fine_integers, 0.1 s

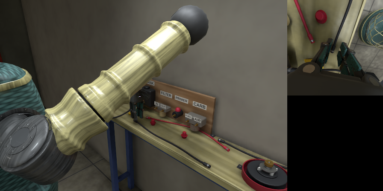R 705 -50 53, 0 0 -100, -93 36 0, 26. Camera -135 -634 565, 79 50 -36, 53 -85 -2
70532,-5029,5316,17817,-25845,22,2585

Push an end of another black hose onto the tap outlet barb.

70462,-5068,5264,18073,-25664,17,2587
